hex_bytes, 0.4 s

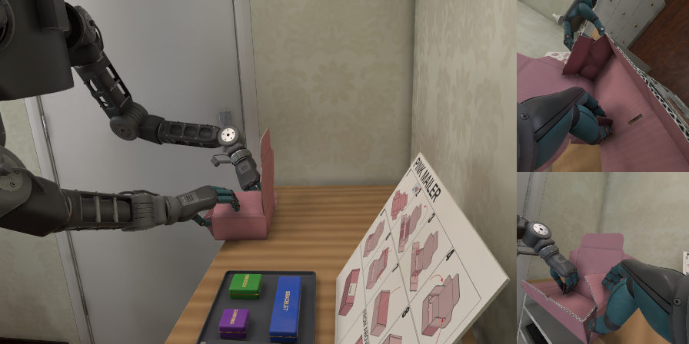R -128 385 971, 39 69 60, 80 -58 14, 68, tips 14 6 124, 20 91 125, 4 88 125, -13 89 122. L -26 445 1158, 42 91 2, -7 1 100, 0, tips 18 -43 122, 22 -55 123, 5 -53 124, -12 -53 120. Base. Camera 1283, -2 28 96, 100 7 0

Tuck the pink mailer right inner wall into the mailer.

8807D083E69F646A344BC7FE84A80C8077F48078007F38027FF7DD800800800800800800800FFF800800800800800800800800800800800800800800800
